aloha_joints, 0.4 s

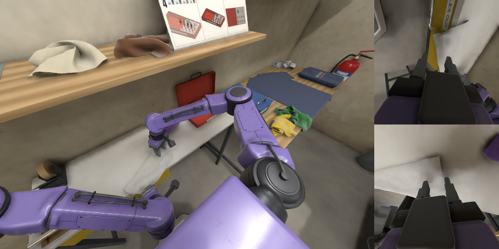R joints 94 46 72 108 -63 -87 60, 466 -150 32, -3 6 -100, 44 -90 -7, 40. L joints 98 3 63 132 16 109 11, 311 -15 29, 59 0 -81, 81 0 59, 45. Torso joints 733. Base. Head -38 48. Camera 112 -49 617, 53 -41 -74, -62 -79 0
[1.715, 0.046, 1.098, 2.301, 0.283, 1.906, 0.187, 0.48, 1.647, 0.794, 1.261, 1.880, -1.101, -1.512, 1.053, 0.43, 0.733, 0.000, 0.000, 0.000, -0.665, 0.838]

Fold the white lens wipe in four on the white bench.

[1.715, 0.046, 1.098, 2.301, 0.283, 1.906, 0.187, 0.48, 1.628, 0.790, 1.251, 1.875, -1.131, -1.483, 1.045, 0.43, 0.733, 0.000, 0.000, 0.000, -0.665, 0.838]
